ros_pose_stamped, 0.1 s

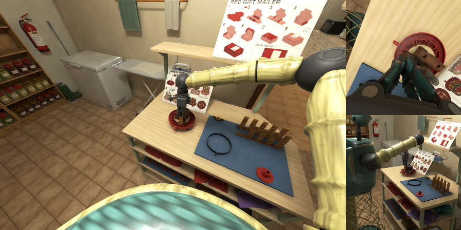R 695 174 163, -1 0 -100, 99 17 -1, 7. Base. Camera 128 28 711, 68 25 -69, 34 -94 0
pose: {position: {x: 0.6951, y: 0.1740, z: 0.1631}, orientation: {x: -0.646, y: -0.764, z: 0.004, w: 0.004}}
gripper: {position: 0.0073}
base: {forward: 0.0000, left: 0.0000, turn_left: 0.000}

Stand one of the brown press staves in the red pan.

pose: {position: {x: 0.6950, y: 0.1748, z: 0.1579}, orientation: {x: -0.646, y: -0.764, z: 0.003, w: 0.004}}
gripper: {position: 0.0003}
